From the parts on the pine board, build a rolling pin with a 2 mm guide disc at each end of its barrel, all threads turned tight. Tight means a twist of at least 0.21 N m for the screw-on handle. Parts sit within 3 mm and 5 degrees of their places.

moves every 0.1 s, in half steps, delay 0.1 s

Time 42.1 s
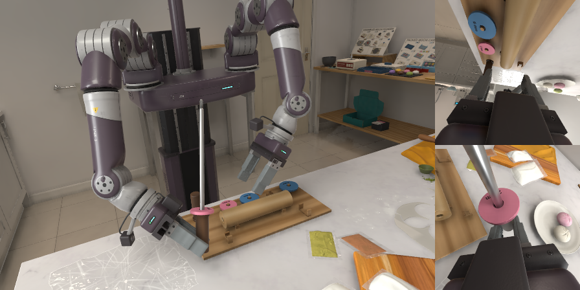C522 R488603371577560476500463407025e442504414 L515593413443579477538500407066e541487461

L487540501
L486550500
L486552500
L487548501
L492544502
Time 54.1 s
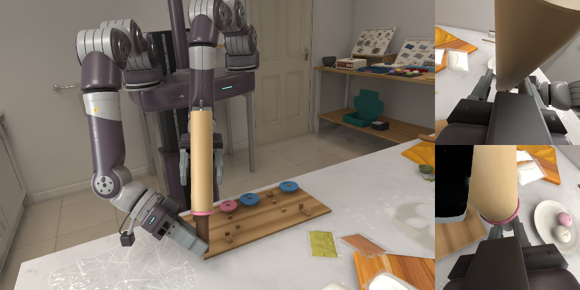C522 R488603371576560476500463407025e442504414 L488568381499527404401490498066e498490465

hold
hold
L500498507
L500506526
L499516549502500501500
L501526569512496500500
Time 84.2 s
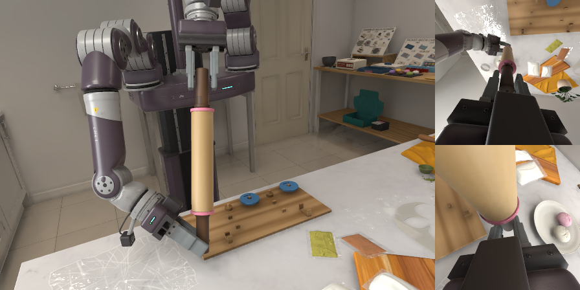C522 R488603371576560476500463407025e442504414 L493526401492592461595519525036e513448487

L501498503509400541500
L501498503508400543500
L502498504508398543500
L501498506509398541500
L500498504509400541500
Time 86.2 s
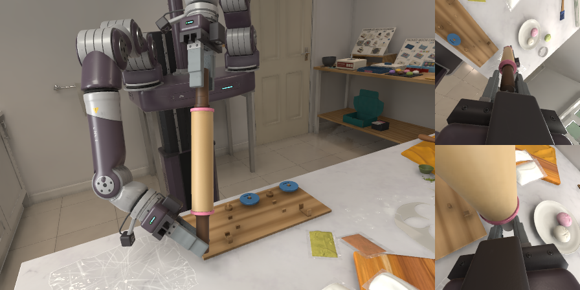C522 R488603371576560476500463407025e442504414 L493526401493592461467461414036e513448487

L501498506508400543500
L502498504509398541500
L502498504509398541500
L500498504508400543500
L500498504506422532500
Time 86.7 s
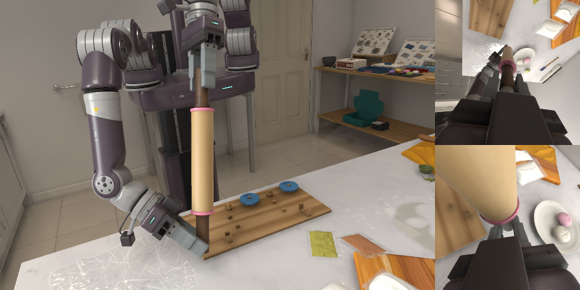C522 R488603371576560476500463407025e442504414 L493526401493592461565475428036e513449487

L502496504502462515500
hold
hold
hold
L501498503500500500464
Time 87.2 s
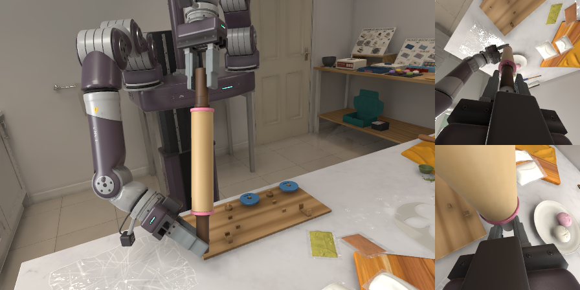C522 R488603371576560476500463407025e442504414 L493526401492592461589488455036e513448487

hold
hold
L501498506
L501498506498524489500
L501498506494564472500
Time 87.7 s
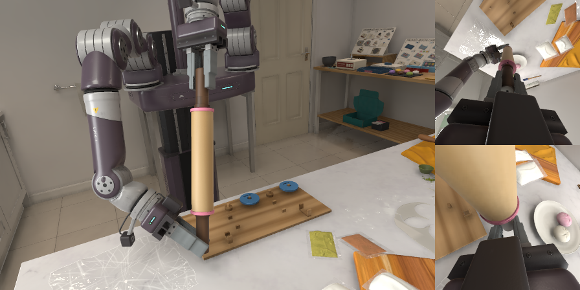C522 R488603371576560476500463407025e442504414 L493526401493592461585485449025e513449487

L502498504492592461500
L502498504491600459500
L501498503492600457500
L500498504492600457500
L501498506491600459500
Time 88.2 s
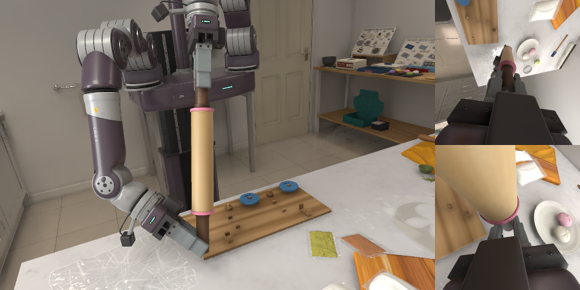C522 R488603371577560476500463407025e442504414 L493526401493592461513462408025e513449487

L501498506491600459500
L502498504492600457500
L502498504492602457500
L502498504492602457500
L501498506490600456500
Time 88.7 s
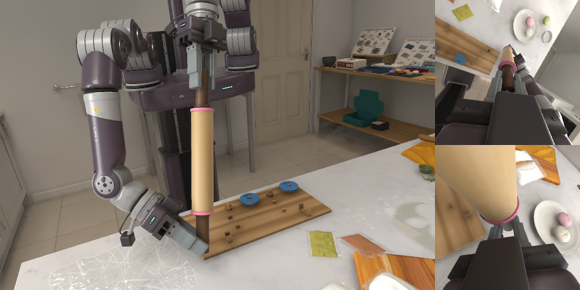C522 R488603371576560476500462407025e442504414 L493526401492592461421470446025e513449487

L501498506490600456500
L501498506492602457500
L502498504492600457500
L502498504492600457500
L502498504490602456500
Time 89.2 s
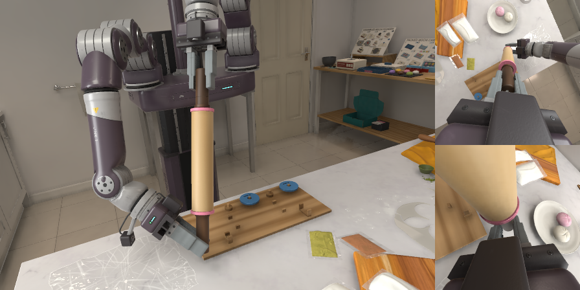C522 R488603371576560476500462407025e442504414 L493526401492592461408508537025e513449487

L501498506490600456500
L501496506490600456500
L501496506492600457500
L502496504492600457500
L502498504489600457500
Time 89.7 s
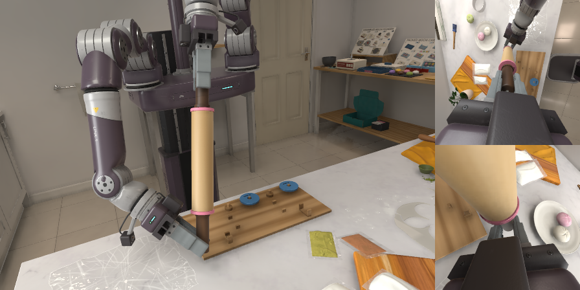C522 R488603371576560476500463407025e442504414 L493526401492592461486538592025e513449487

L504498505489602457500
L501496506490602456500
L501496506490600456500
L502496504491600459500
L502496504491600459500
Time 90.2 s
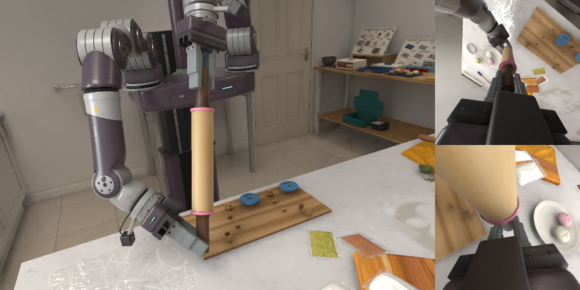C522 R488603371576560476500463407025e442504414 L493526401492592461584527547025e513449487

L502496504490602456500
L501496506493578467500
L501496506496536483500
hold
hold
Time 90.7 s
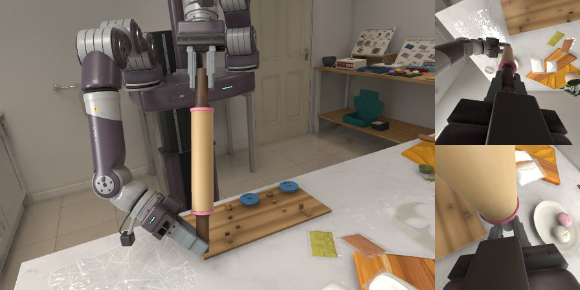C522 R488603371576560476500463407025e442504414 L493526401492592461600506494025e513449487

L502496504500500500511
hold
hold
hold
L501500506501492503500
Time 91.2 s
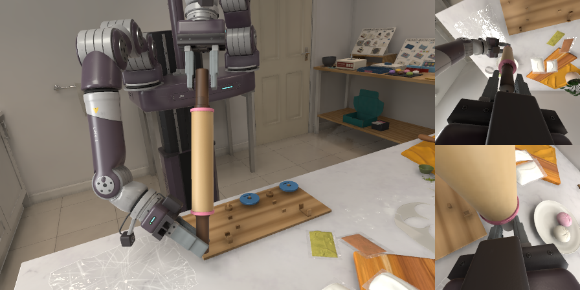C522 R488603371576560476500463407025e442504414 L493526401492592461600506494036e513449487

L501500506503456518500
L500498504507420533500
L501496503509404541500
L502498504508400543500
L502498504509398541500
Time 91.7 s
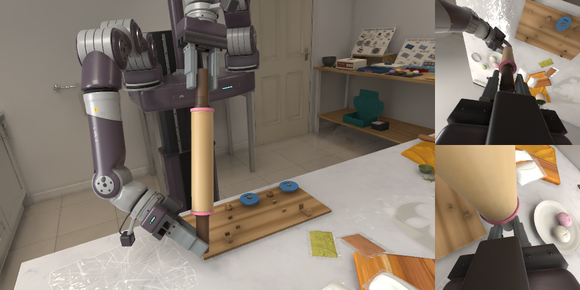C522 R488603371576560476500463407025e442504414 L493526401492592461575532559036e513449487

L502498504509398541500
L500498504509398541500
L500498504508400543500
L501498503508400543500
L502496504509400541500
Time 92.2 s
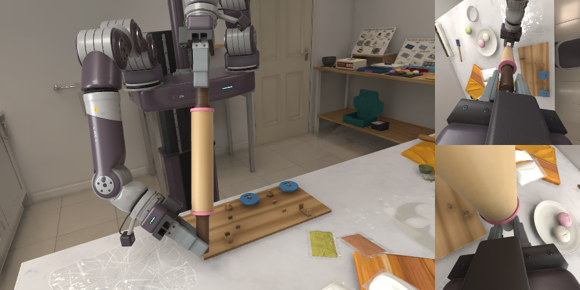C522 R488603371576560476500463407025e442504414 L493526401492592461491539592036e513449487

L501496506509398541500
L501498506508398543500
L501498506508400543500
L501498503508400543500
L501498503510400544500
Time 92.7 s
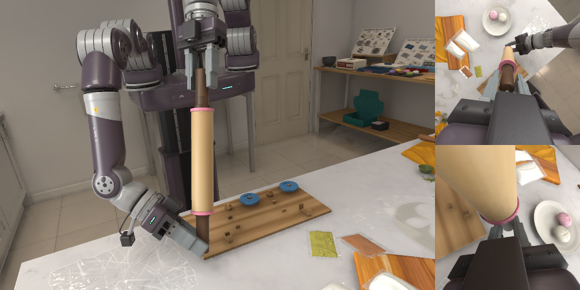C522 R488603371576560476500463407025e442504414 L493526401493592461409511541036e513449487

L502498504511400543500
L502498504509400541500
L501498506508398543500
L501498506508398543500
L501498506509400541500
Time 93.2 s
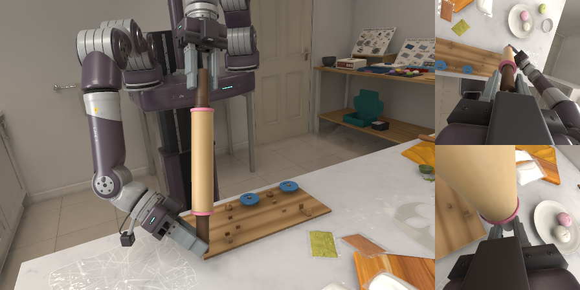C522 R488603371576560476500463407025e442504414 L493526401493592461418472450036e513449487

L500498504509400541500
L501498503508400543500
L501498503508398543500
L502496504508398543500
L501496506508400543500
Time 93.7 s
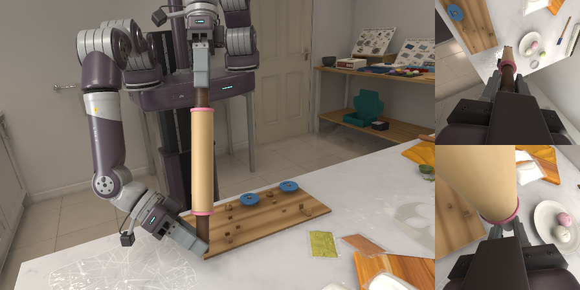C522 R488603371576560476500463407025e442504414 L493526401492592461519463409036e513449487

L501498506509400541500
L501498503509400541500
L501498503507406538500
L502498504504442524500
L501498506502480508500
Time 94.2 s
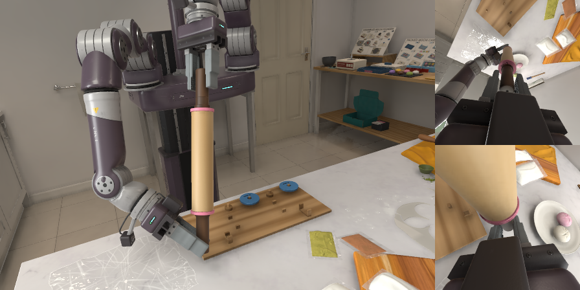C522 R488603371576560476500463407025e442504414 L493526401493592461588487454036e513449487

hold
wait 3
L501498503
hold
hold
L501498503499500502463
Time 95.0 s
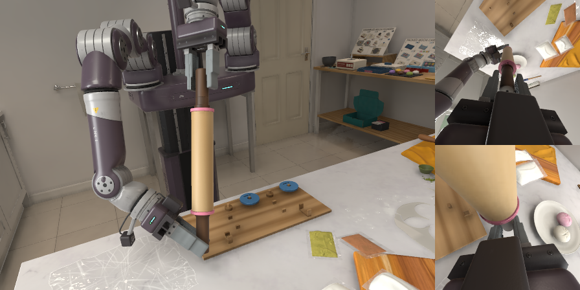C522 R488603371576560476500463407025e442504414 L493526401493592461589488455036e513449487

Le499492497
L501498506
hold
L501498506499506497500
L501498503495542482500
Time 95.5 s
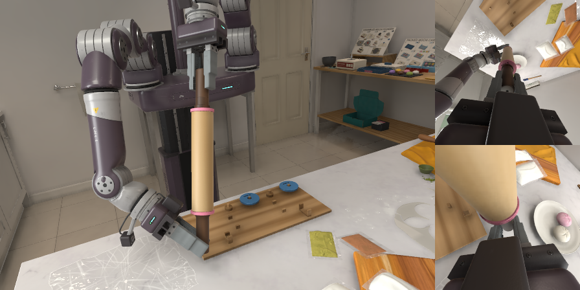C522 R488603371576560476500462407025e442504414 L493526401492592461588488454026e513449487

L501498503493582467500
L501498503491598459500
L501498506491600459500
L501498506491600459500
L501498506491600459500
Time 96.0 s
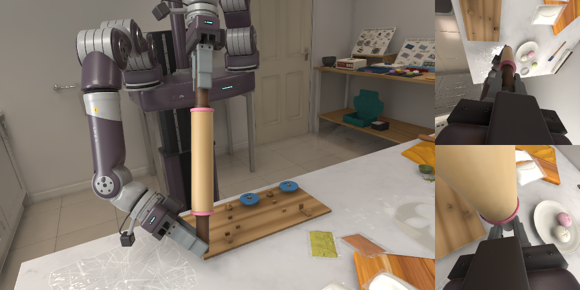C522 R488603371576560476500462407025e442504414 L493526401493592461523463410026e513449487

L502498504492602457500
L502498504492602457500
L502498504491600459500
L501498506492600457500
L501498506492600457500
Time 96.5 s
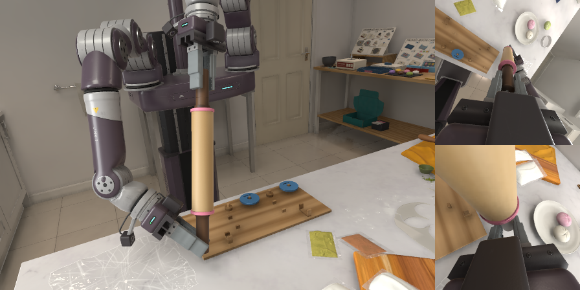C522 R488603371576560476500462407025e443504414 L493526401492592461428468439026e513449487

L501498506492602457500
L501498506492602457500
L501498506492600457500
L502498504492600457500
L502498504492602457500
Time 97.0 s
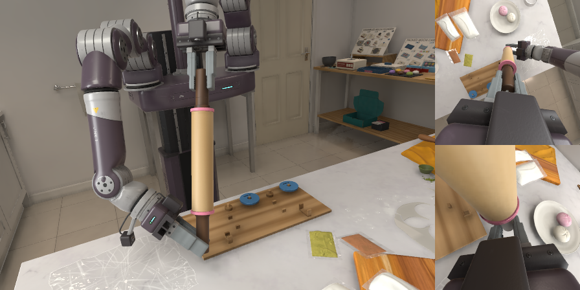C522 R488603371576560476500462407025e442504414 L493526401492592461404504528026e513449487

L501498506492600457500
L501496506490600456500
L501496506490600456500
L502496504492600457500
L502498504490602456500
